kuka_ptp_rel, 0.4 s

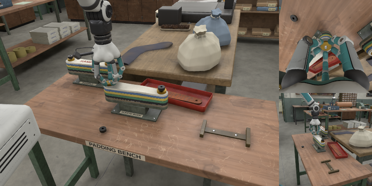R joints 12 39 101 0 39 15, 592 -111 928, 0 0 -100, 89 -46 0, 33, tips 0 -23 147, 24 -8 146, 15 20 147, -15 20 147, -23 -7 146. Torso joints 753. Base. Camera -136 -369 1333, 83 17 -53, 16 -99 -6

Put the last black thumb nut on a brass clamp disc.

PTP_REL {A1 0.26, A2 -5.28, A3 2.92, A4 -0.07, A5 2.33, A6 -19.15}
GRIP(51.8)
SET_thumb({thumb_x 0.0, thumb_y -5.9, thumb_z 0.0})
SET_index({index_x 4.4, index_y -1.1, index_z 0.5})
SET_middle({middle_x 3.1, middle_y 4.1, middle_z 0.0})
SET_ring({ring_x -2.9, ring_y 4.0, ring_z 0.0})
SET_little({little_x -5.4, little_y -2.1, little_z 1.0})
